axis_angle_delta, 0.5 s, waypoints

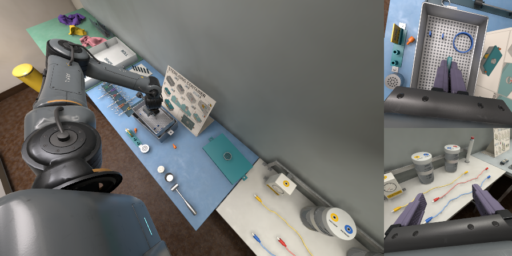R 276 -325 280, 81 -48 -35, -43 -88 21, 94. L 253 600 173, -9 41 -91, 98 21 0, 8. Base. Head 57 64. Camera 194 52 927, 25 37 -89, 84 -55 0

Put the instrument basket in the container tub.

right position: 0.0 0.0 0.0
left position: -0.2 1.1 -0.7; rotation: 0.00 0.00 1.00 4.0; gripper: 0.0
base: 0.0 0.0 0.0
head: -0.1 0.0
